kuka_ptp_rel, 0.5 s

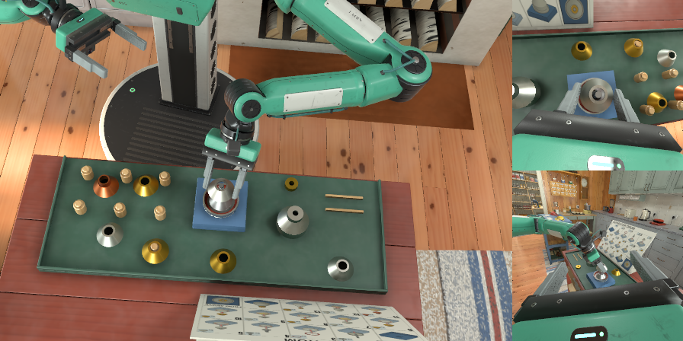R joints 78 45 -75 144 26 -32 -132, 408 39 317, 35 93 -7, 91 -32 25, 110. L joints 62 67 -64 131 -127 77 58, 539 281 115, 56 -7 -83, -10 -99 2, 57. Torso joints 564. Base. Camera 1094 404 1233, -48 -5 -88, -22 97 7

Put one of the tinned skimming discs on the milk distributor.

L: PTP_REL {A1 -4.22, A2 -0.26, A3 -1.81, A4 -1.07, A5 -5.21, A6 -3.46, A7 0.93}
L: GRIP(46.8)
